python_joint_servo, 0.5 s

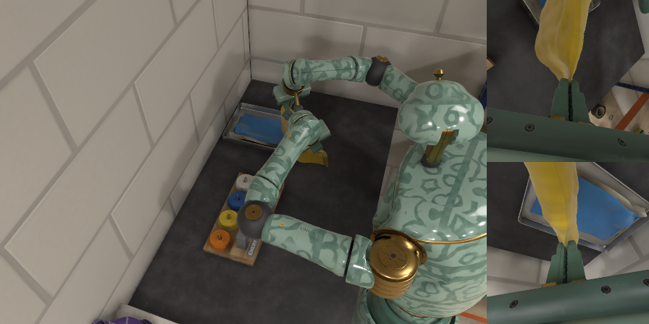R joints 97 35 -70 94 118 -141 -39, 602 -235 970, 26 -25 -93, 60 80 -4, 2. L joints 101 12 -80 104 109 -82 83, 444 -114 971, 6 -52 -85, -56 -73 40, 2. Torso joints 227. Base. Camera 99 747 1987, 38 -52 -77, -85 -53 -5
right.servo_j([1.685, 0.612, -1.216, 1.636, 2.058, -2.461, -0.674])
right.gripper.move(0.002)
left.servo_j([1.767, 0.209, -1.393, 1.817, 1.907, -1.426, 1.444])
left.gripper.move(0.002)
torso.move(0.227)
base.move(0.000, 0.000, 0.000)

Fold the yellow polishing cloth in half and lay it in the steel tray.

right.servo_j([1.561, 0.504, -0.970, 1.394, 1.760, -2.404, -1.245])
right.gripper.move(0.000)
left.servo_j([1.712, 0.078, -1.388, 1.646, 1.703, -1.267, 1.642])
left.gripper.move(0.000)
